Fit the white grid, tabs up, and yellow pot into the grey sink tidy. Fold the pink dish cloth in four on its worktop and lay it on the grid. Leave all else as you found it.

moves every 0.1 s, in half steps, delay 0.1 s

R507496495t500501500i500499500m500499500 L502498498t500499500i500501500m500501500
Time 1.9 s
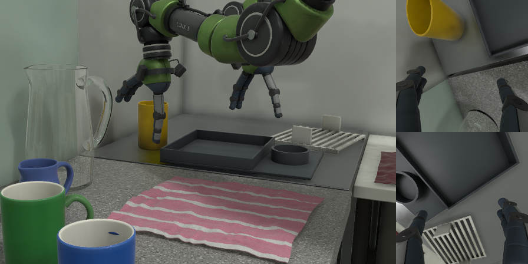C511 R539553587500600500435500576126t500425646i512574647m488574647e588459551 L470553544469588536557548433126t500575645i512426647m488426647e534504470

R502496498502496502500t500509500i500491500m500491500 L504498498502496500500t500491500i500509500m500509500
R498496504501490506500t500512500i500488500m500488500 L508498499506490501500t500488500i500512500m500512500
R489496511503482510500t500511499i500489499m500489499 L512498497510484503500t500489500i500511500m500511500
R484498518504472517500t500510499i500490499m500490499 L516498498512478503500t500489500i500511500m500511500
R479498522506466519500t500511500i500489500m500489500e518558486 L521498496514474504500t500489500i500511500m500511500
R481496522508462521500t500512500i500488500m500488500e511546493 L523496496516472502500t500489500i500511500m500511500
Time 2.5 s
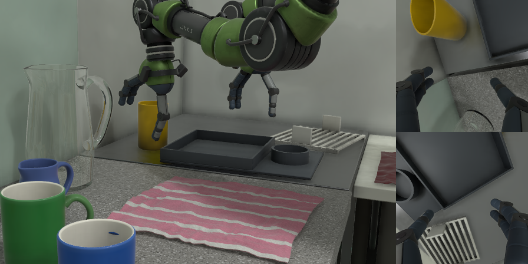C511 R536553589496600501429496570102t500439645i512559647m488559647e589463551 L471553544465586537561551440104t500561646i512440647m488440647e536506469

R482498520508460519500t500512500i500488500m500488500e509524493 L527496495516470500500t500489500i500511500m500511500
R484498516506460519500t500512500i500488500m500488500e502504498 L528494497516470500500t500489500i500511500m500511500
R486498515506458517500t500512500i500488500m500488500e505512494 L533496496516472498500t500489500i500511500m500511500
R493496513506458515500t500512500i500488500m500488500e511534491 L535496496515472496500t500489500i500511500m500511500
R497496510507458513500t500512500i500488500m500488500 L537494496517472496500t500489500i500512500m500512500
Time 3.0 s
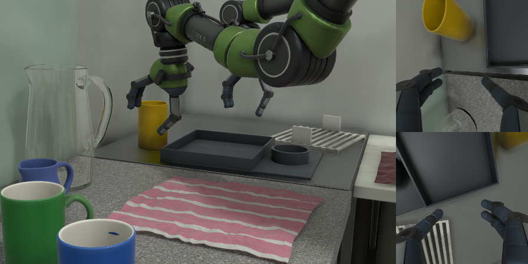C511 R531554594482598502414484548066t500458646i512541647m488541647e591469549 L475552544457582538571557459069t500544646i512457647m488457647e541512464

R501498508507460513500t500512500i500488500m500488500 L537494496515472494500t500488500i500512500m500512500
R503498506509460511500t500505500i500496500m500496500 L539494494517472494500t500488500i500512500m500512500
R506498505509460509500t500510497i500492498m500492498 L539494494515472492500t500497499i500502499m500502499
R508498503509458507500t500504500i500496500m500496500 L541496494515472492500t500488497i500509498m500509498
R512498501507458507500t500504500i500496500m500496500 L541494494515472490500t500495500i500505500m500505500
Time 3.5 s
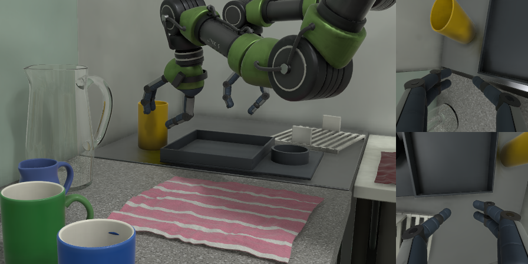C511 R530554597474597500406474522038t500472645i512528646m488528646e595480546 L482552543453580538580557479038t500528646i512473647m488473647e547517459

R514500500508460505500t500508498i500493499m500493499 L541496494515472490500
R518500498508460505500t500522492i500483495m500483495 L541494494515474488500t500497500i500502500m500502500
R522500498508460503500t500505499i500496499m500496499 L541494494515474488500t500483494i500513496m500513496
R525498497508460501500t500492503i500505502m500505502 L539494496515474488500t500500501i500501500m500501500
R529498495510460499500 L539494494514474485500t500505502
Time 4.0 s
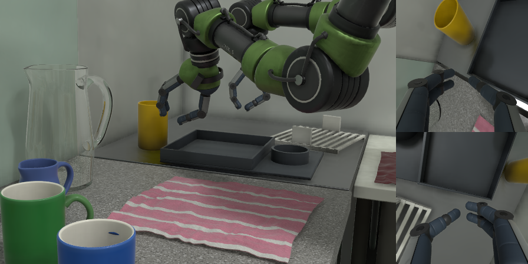C511 R532554597471596497405471493007t500489641i512514643m488514643e599489542 L490551543452579537586552501020t500517644i512481646m488481646e552520454

R533498494510460499500 L539494496514474485500
R535500494510460497500 L537494494514474483500
R539500492509462495500 L537494496514474483500t500501500
R541500492509462493500 L537494496514476481500
R545498491509462493500 L535494496512476481500
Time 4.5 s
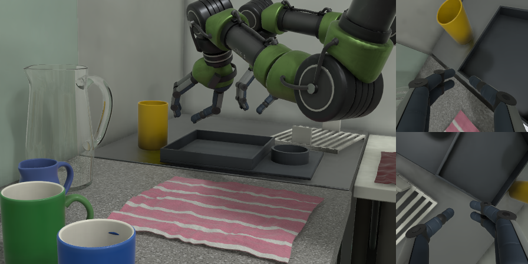C511 R538554596473596495410473466029t500477645i512522647m488522647e605498538 L497550542454581536589541521026t500522646i512479646m488479646e555523450

R549498489509462491500 L535494496512476481500
R554498488509462491500 L533494496512476481500
R558500486509464489500 L533496496512476481500
R560500486509464487500 L533494496512476481500
R564500485510464485500 L533496494510478479500
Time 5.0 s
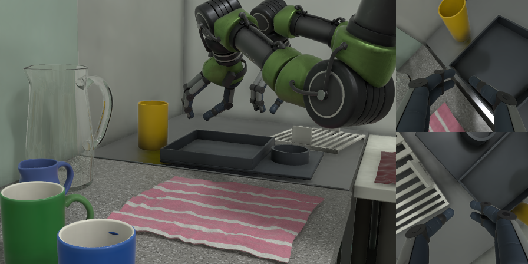C511 R548554594480598495421481442029t500477645i512523647m488523647e612507532 L504549541458583536588528539026t500522646i512479646m488479646e558524447

R568500483510464483500 L533494496510478479500
R572500482510466481500 L533494496511478477500
R577500480508466481500 L535496496511478477500
R573500480508470481500 L531496495508480479500
R562498483506476485500 L529494495508482481500
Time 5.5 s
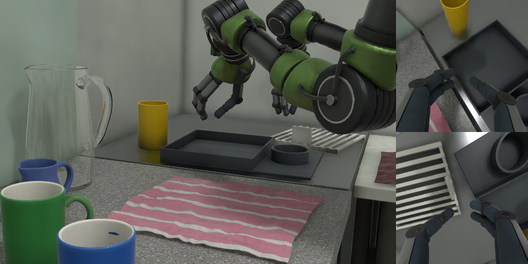C511 R561554592492600498436493424029t500477645i512523647m488523647e620515526 L510548541465587536584512554026t500522646i512479646m488479646e561526443

R544498487503484488500 L521496496506486485500
hold
R513500495 L506498499
hold
hold
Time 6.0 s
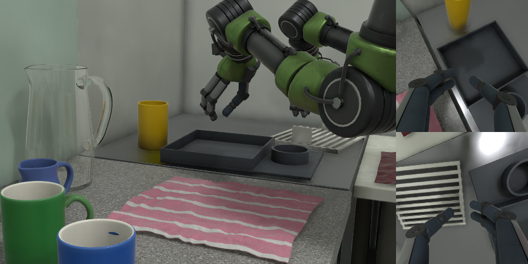C511 R570554589499600500444500417029t500477645i512523647m488523647e625519522 L514548540470588536579502561026t500522646i512479646m488479646e562526441

R502498498
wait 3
R502498498 L502498498
hold
hold
L502498496
R504498500 B500500501
R508498503 B499501503
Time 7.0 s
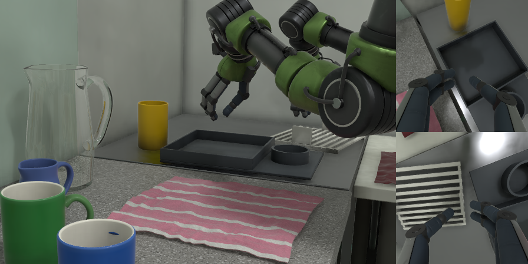C511 R570554589500600500444500417029t500477645i512523647m488523647e626519521 L514548540470588536579502561026t500522646i512479646m488479646e562526441

R511498505500502500500 B499501504
R517498508 L500498498 B498501506
R521498512502504500500 B498502508
R526498517502506500500 B498502510
R530498519500506500500 B497502511
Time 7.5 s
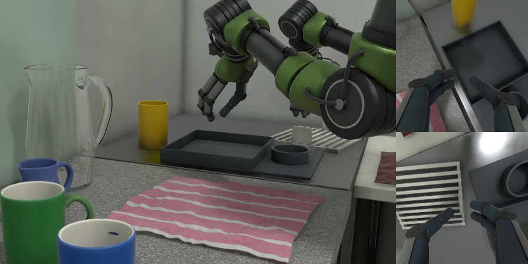C511 R570554589500600500445500417029t500477645i512523647m488523647e625519521 L512548536470588535578502563026t500522646i512479646m488479646e563526439

R534498522500506500500 B497503512
R540498524500508500500 B496504514
R543498527500508500500 B496504515
R545498531500510500500 B495503517
R551498534500510500500 B496504518
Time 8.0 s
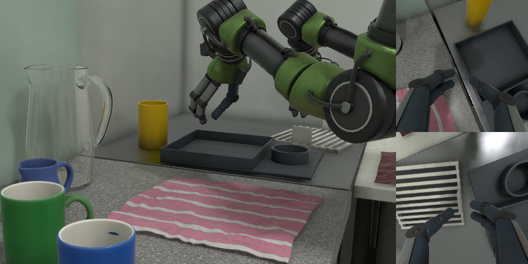C511 R569554588500600500445500417029t500477645i512523647m488523647e624519519 L507548528468588534574501567026t500522646i512479646m488479646e563526433

R554498536500510500500 B495504519
R558498539500510500500 B495505520
R560498541502510500500 B494505521
R562498541502512500500 B494505522
R564498543502512498500 B494505523
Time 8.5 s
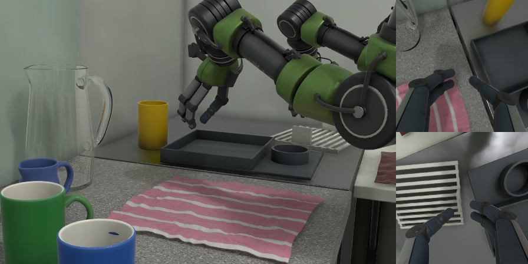C511 R569554588499600500445499416029t500477645i512523647m488523647e622520518 L501548515465588531569501572026t500522646i512479646m488479646e564526425

R567498546500514498500 B494505524
R569500548500514500500 B494505524
R569500548500514500500 B494505524
R571498548500512500500 B494505524
R571498548500512500500 B493506525
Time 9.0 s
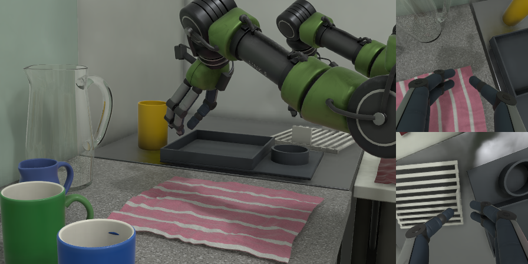C511 R568554588500600500445500416029t500477645i512523647m488523647e619520515 L496548499463588528562501578026t500522646i512479646m488479646e566526415

R571498548500514500500 B493506525
R571498546502514500500 B493506525
R571498546502514498500 B494505524
R571498548500514498500 B494505524
R569498548500514500500 B494505524
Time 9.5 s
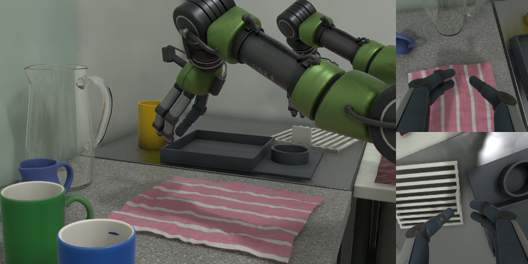C511 R568554588500600500445500416029t500477645i512523647m488523647e617521513 L491548481460588525555501583026t500522646i512479646m488479646e569526404

R567498548500512500500 B494505523
R566498543500512500500 B494505522
R566498541502512500500 B494505522
R562498541502512500500 B494505521
R558498539502512500500 B495504520
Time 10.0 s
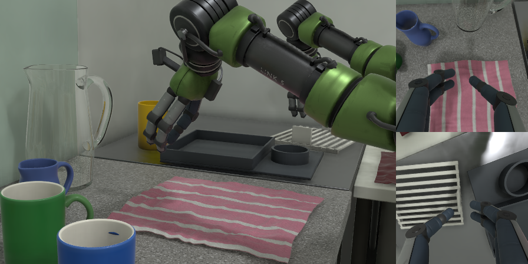C511 R569554588500600500445500416029t500477645i512523647m488523647e615521511 L489548465458588521548502588026t500522646i512479646m488479646e572526395

R554498538500510500500 B495504518
R552498536500510500500 B496504517
R549498533500508500500 B496504516
R545498529500508498500 B496503515
R541498527500508498500 B496503514
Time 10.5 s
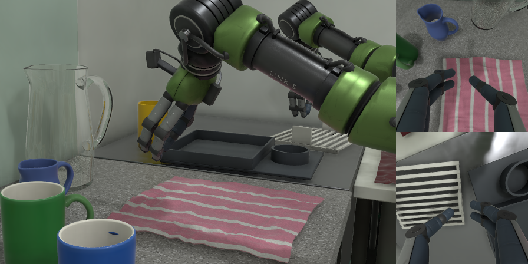C511 R569554589499600500445500417029t500477645i512523647m488523647e613521509 L487548453457588518542502591026t500522646i512479646m488479646e576526388

R538498524500508500500 B497503512
R534498520 B497503510
R526498517500504500500 B498502509
R523498515502504500500 B498501508
R519498512 B499501506
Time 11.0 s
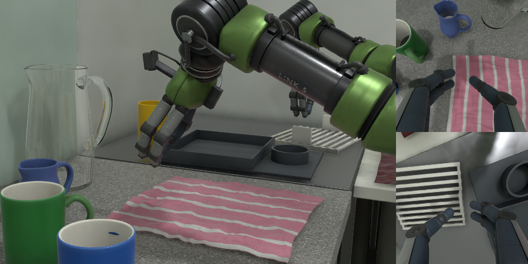C511 R570554589500600500445500417029t500477645i512523647m488523647e612520508 L487548445456588517538502592026t500522646i512479646m488479646e578526383

hold
R510498503500502500500 B500501501
R506498501
hold
hold
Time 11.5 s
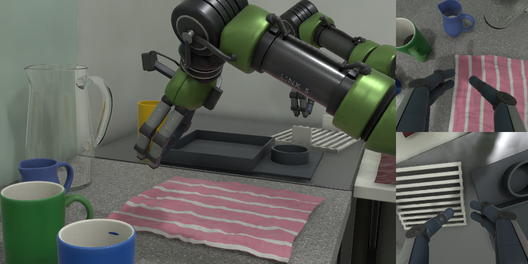C511 R570554590500600500444500417029t500477645i512523647m488523647e611520508 L487548443456588516537502593026t500522646i512479646m488479646e579526382

hold
R500512498
R498528498
R496548498
R494558497
R496558498
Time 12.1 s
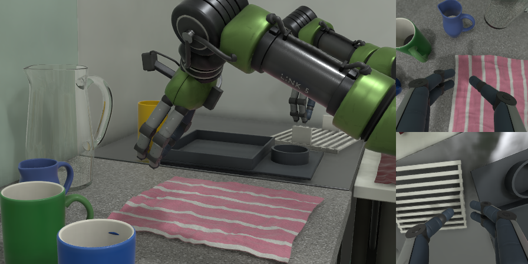C511 R570559590500600500444500417029t500477645i512523647m488523647e612521508 L487548443456588516537502593026t500522646i512479646m488479646e579526382

R498550498
R500532498
hold
hold
Rt500503500i500496500m500496500
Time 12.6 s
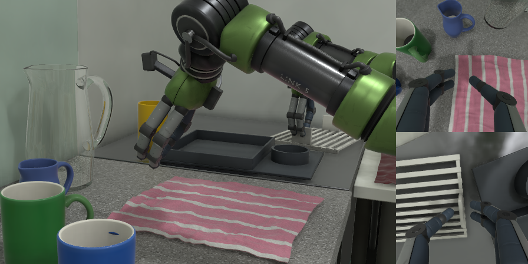C511 R570567590500600500444500417029t500477645i512523647m488523647e612521507 L487548443456588516537502593026t500522646i512479646m488479646e579526382

Rt500504500i500495500m500495500
Rt500504500i500495500m500495500
Rt500504500i500495500m500495500
Rt500504500i500495500m500495500
Rt500504500i500495500m500495500
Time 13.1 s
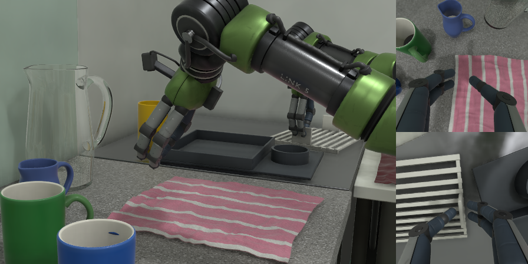C511 R570567590500600500444500417018t500482645i512517647m488517647e612521507 L487548443456588516537502593026t500522646i512479646m488479646e579526382

Rt500504500i500495500m500495500
Rt500504500i500495500m500495500
Rt500504500i500495500m500495500
Rt500504500i500495500m500495500
Rt500504500i500495500m500495500
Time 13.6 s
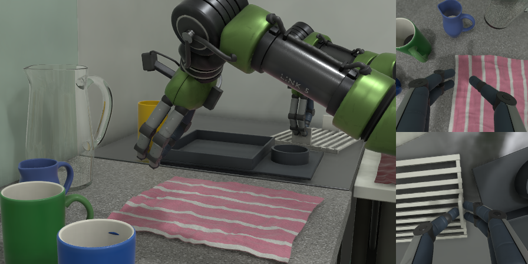C511 R570567590500600500444500417005t500487645i512510647m488510647e612521507 L487548443456588516537502593026t500522646i512479646m488479646e579526382

Rt500505498i500495498m500495498
Rt500517491i500486493m500486493
Rt500528482i500477487m500477487
R502496498t500531479i500475485m500475485
R502486498i500474485m500474485
R502474496
R502458496
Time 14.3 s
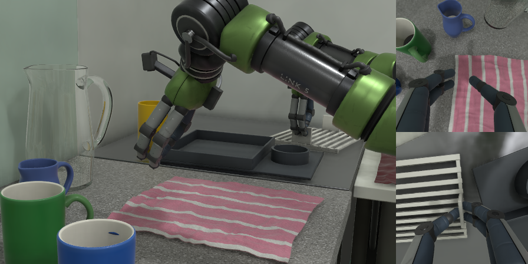C511 R570567590500600500444500417000t500490644i512507646m488507646e612521507 L487548443456588516537502593026t500522646i512479646m488479646e579526382

R502444496
R500434498
R500430498
R500438498
R502450498
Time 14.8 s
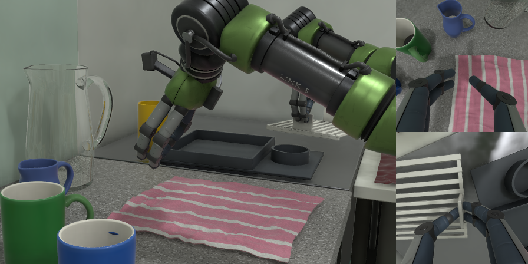C511 R570557590499600500444499417000t500490644i512507646m488507646e611520508 L487548443456588516537502593026t500522646i512479646m488479646e579526382

R502468496
hold
hold
hold
hold
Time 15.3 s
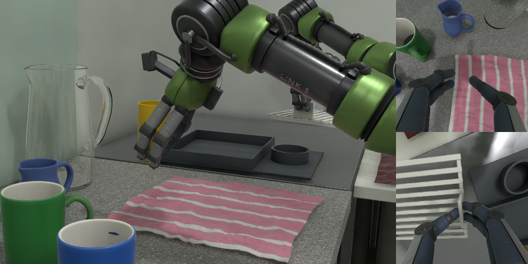C511 R570551590499600500444499417000t500490644i512507646m488507646e611520509 L487548443456588516537502593026t500522646i512479646m488479646e579526382

hold
hold
R500496498502500498500
R500496496
hold
hold
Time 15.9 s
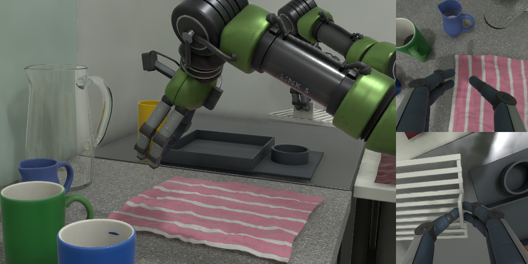C511 R570551590500600500444500417000t500490644i512507646m488507646e610520509 L487548443456588516537502593026t500522646i512479646m488479646e579526382

hold
R491496489500498500500
R478496478500496500500
R452492459500494500500
R430492440500492500500
R412492426500490500500
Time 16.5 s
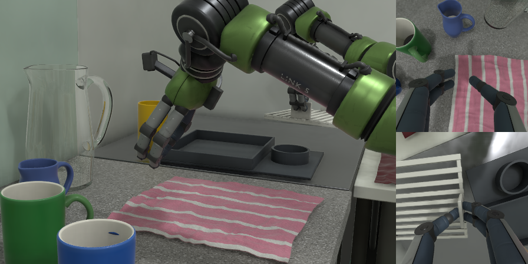C511 R567550587500600500445500416000t500490644i512507646m488507646e610520508 L487548443456588516537502593026t500522646i512479646m488479646e579526382

R404494417498488502500
R401496415498488502500
R399498414498488502500
R399498414498488500500
R397498412498486500500
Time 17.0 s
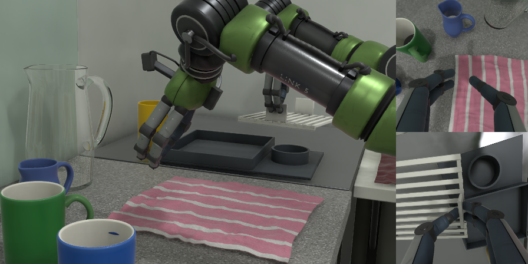C511 R548550572499600498452498412000t500490644i512507646m488507646e603519504 L487548443456588516537502593026t500522646i512479646m488479646e579526382

R397498412498486502500
R397500412498488502500t500529481
R399498412498488502500
R399500412498488502500
R401498415498488502500
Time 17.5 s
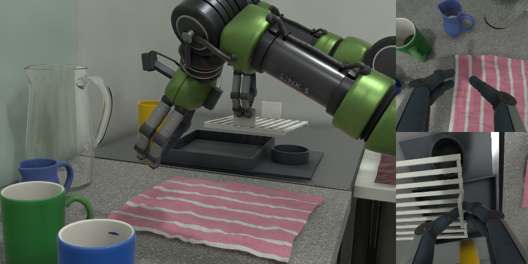C511 R527550555499600497460497409000t500490644i512507646m488507646e594516500 L487548443456588516537502593026t500522646i512479646m488479646e579526382

R406500421498488502500
R425498435
R445498452500492500500
R469498470
hold
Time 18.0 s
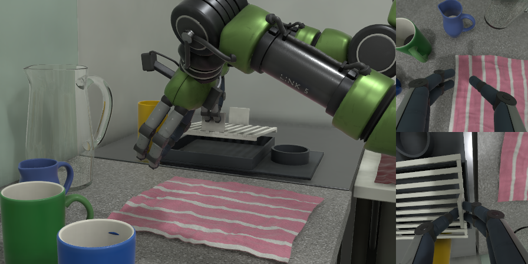C511 R510551541499600495466495406000t500490644i512507646m488507646e584511496 L487548443456588516537502593026t500522646i512479646m488479646e579526382

hold
R502496498
hold
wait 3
R504498500
hold
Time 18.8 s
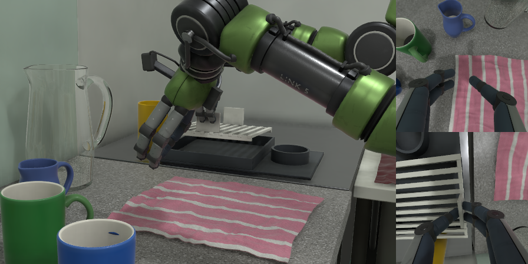C511 R508551539499600495468495406000t500490644i512507646m488507646e583510496 L487548443456588516537502593026t500522646i512479646m488479646e579526382

hold
hold
hold
R500504500502502500500
R500512500504502500500
R500518500
